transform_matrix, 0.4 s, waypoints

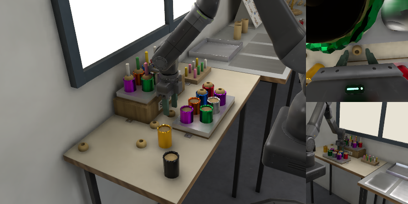R 529 52 31, 0 0 -100, 0 -100 0, 52. Base. Camera 60 863 607, 48 -72 -50, -85 -52 -7
matrix: 1.000 0.002 0.002 0.529 0.002 -1.000 -0.002 0.052 0.002 0.002 -1.000 0.031; gripper: 0.052
base: 0.000 0.000 0.000

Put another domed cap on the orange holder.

matrix: 1.000 0.002 0.003 0.528 0.002 -1.000 -0.001 0.052 0.003 0.001 -1.000 0.019
